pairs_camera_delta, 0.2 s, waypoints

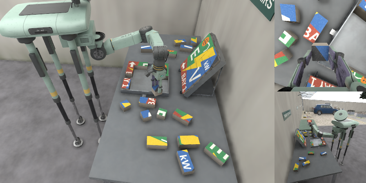R 123 -27 1084, 2 71 70, -38 -64 66, 51. Base. Camera 858, -2 -71 -71

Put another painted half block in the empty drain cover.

position x=+32 y=-25 z=+26 rotation rx=+0.8 ry=+13.1 rz=+13.0 grip=-10
